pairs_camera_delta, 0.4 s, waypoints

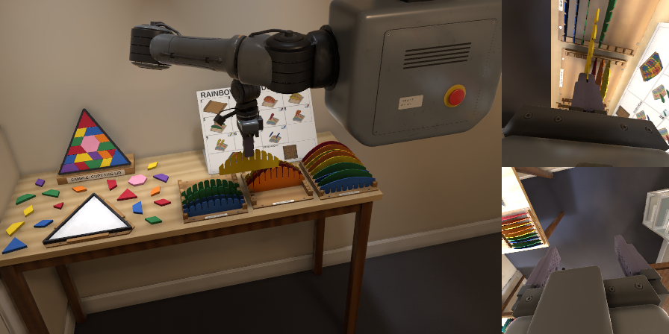R 647 -413 1424, 4 85 53, 97 -16 17, 94. L -7 -47 1349, 4 85 53, -22 -51 83, 1. Base. Camera 840, -4 -85 -53

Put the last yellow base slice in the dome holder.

R: position x=+0 y=+0 z=+0 rotation rx=+0.0 ry=+0.0 rz=+0.1 | L: position x=+86 y=+25 z=+30 rotation rx=+0.0 ry=+0.1 rz=-0.2 grip=-1 | base forward=+0 left=+0 turn_left=+0.0
